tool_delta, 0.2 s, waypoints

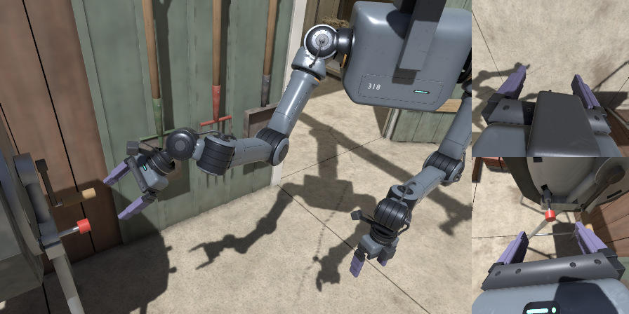R -259 544 615, -75 62 -22, -52 -34 78, 94. L 423 805 643, -2 100 1, -91 -1 -40, 94. Base. Camera 1389, 2 56 83, 100 -4 0

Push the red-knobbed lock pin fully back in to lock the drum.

done
